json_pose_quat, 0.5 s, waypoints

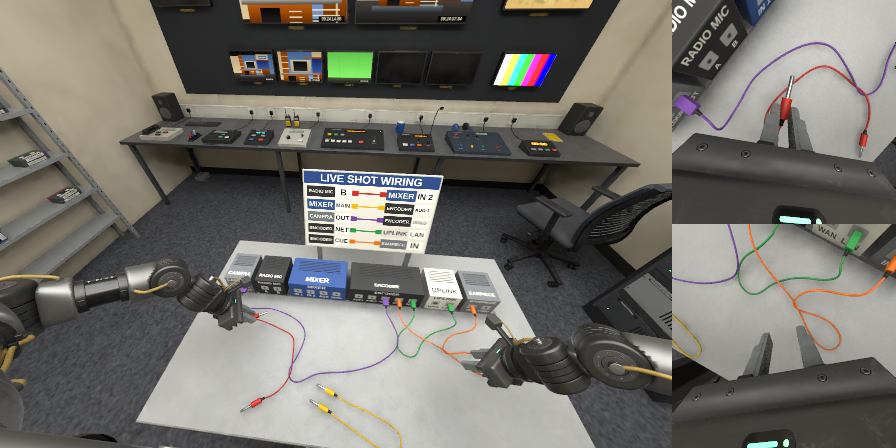R 366 -335 130, 29 26 -92, 65 -76 -1, 35. L 440 307 100, 17 -34 -93, -89 -46 0, 13. Base. Camera 133 7 799, 74 7 -67, 9 -100 0
{"right": {"position": [0.366, -0.335, 0.130], "rotation": [0.072, -0.921, -0.337, -0.183], "gripper": 0.035}, "left": {"position": [0.440, 0.307, 0.100], "rotation": [0.101, 0.838, -0.510, 0.164], "gripper": 0.013}, "base": [0.000, 0.000, 0.000]}

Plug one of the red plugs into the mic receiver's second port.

{"left": {"position": [0.451, 0.280, 0.100], "rotation": [0.032, 0.968, -0.161, 0.191], "gripper": 0.000}}
